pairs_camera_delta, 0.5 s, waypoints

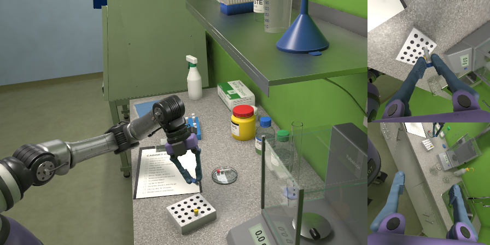R -371 223 543, 65 15 75, 76 -18 -62, 100. L 29 158 1021, 34 92 19, 92 -28 -27, 11. Camera 747, -9 -88 -47

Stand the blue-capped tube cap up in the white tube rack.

R: position x=+0 y=+0 z=+0 | L: position x=-8 y=+35 z=-16 rotation rx=-13.0 ry=-14.4 rz=-0.6 grip=-1
